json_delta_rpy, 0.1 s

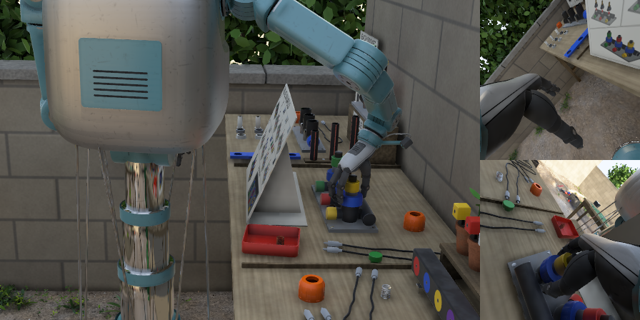R 97 -510 76, 0 0 -100, -63 78 0, 63, tips 16 7 124, 21 86 125, 4 86 125. L 282 -35 94, 0 0 -100, -100 0 0, 96, tips 15 12 123, 21 -106 124, 4 -106 125. Base. Camera -1495 -416 670, 94 11 -31, 13 -99 2

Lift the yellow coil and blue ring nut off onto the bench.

{"right": {"rotation": {"roll": 0.0, "pitch": 0.0, "yaw": -12.0}}}
